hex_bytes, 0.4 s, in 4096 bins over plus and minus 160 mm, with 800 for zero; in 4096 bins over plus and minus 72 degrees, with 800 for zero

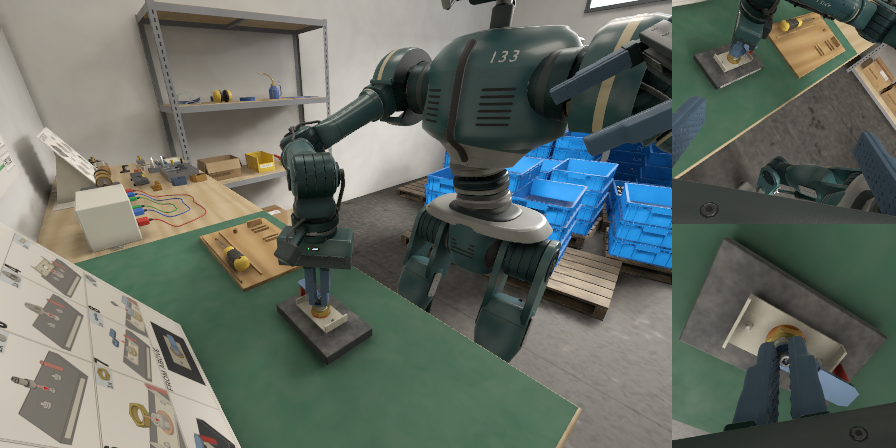R -40 321 410, -2 100 2, -99 -2 14, 9. L 269 38 355, -74 55 38, 22 -34 91, 110. Base. Camera 388, -1 42 91, 100 3 0

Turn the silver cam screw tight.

7E48318008047FDC8CFFF800800800800800800000800800800
